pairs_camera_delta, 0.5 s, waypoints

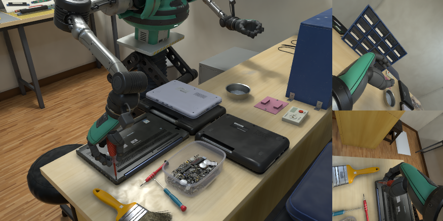R -137 124 769, 22 78 59, -97 26 2, 10, tips 16 32 124, 24 58 125, 6 56 124, -10 44 56, -22 42 50. L 373 -357 1317, -19 52 -83, -98 -5 20, 42, tips 15 -18 124, 23 -75 126, 6 -75 125, -10 -40 66, -21 -39 60. Base. Camera 584, -2 -86 -51

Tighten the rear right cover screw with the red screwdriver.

R: position x=+1 y=+2 z=+2 rotation rx=+0.8 ry=+12.4 rz=+7.2 grip=-9 thumb thumb_x=+1 thumb_y=+17 thumb_z=-6 index index_x=-2 index_y=-9 index_z=-3 middle middle_x=+0 middle_y=-5 middle_z=-3 ring ring_x=+0 ring_y=+0 ring_z=+0 little little_x=+0 little_y=+0 little_z=+0 | L: position x=+0 y=+0 z=-1 grip=+1 thumb thumb_x=+0 thumb_y=+0 thumb_z=+0 index index_x=+0 index_y=+0 index_z=+0 middle middle_x=+0 middle_y=+0 middle_z=+0 ring ring_x=+0 ring_y=+0 ring_z=+0 little little_x=+0 little_y=+0 little_z=+0 | base forward=+0 left=+0 turn_left=+0.0
